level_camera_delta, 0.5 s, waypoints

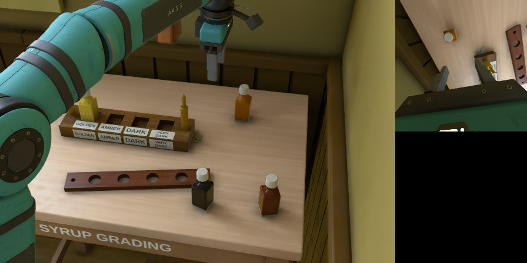R 33 603 884, 0 100 0, -26 0 -97, 62. Camera 761, -1 67 74, 100 1 0

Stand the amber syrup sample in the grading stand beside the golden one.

R568526504500502500500
